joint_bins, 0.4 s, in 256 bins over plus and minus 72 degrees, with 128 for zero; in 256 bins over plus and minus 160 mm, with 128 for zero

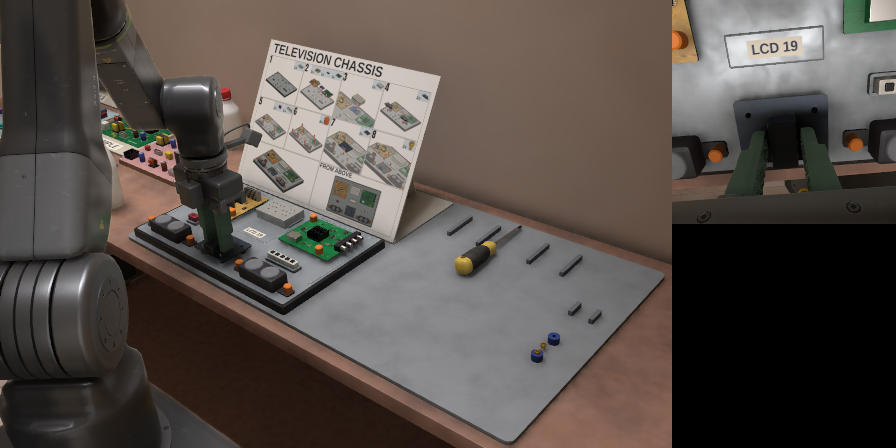R joints -41 41 101 0 38 41, 427 233 751, 0 0 -100, -1 -100 0, 27. Torso joints 350. Base. Camera -167 -620 1355, 61 61 -50, 68 -73 -7

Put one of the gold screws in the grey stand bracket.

132 121 129 128 135 122 62 128 128 128 128
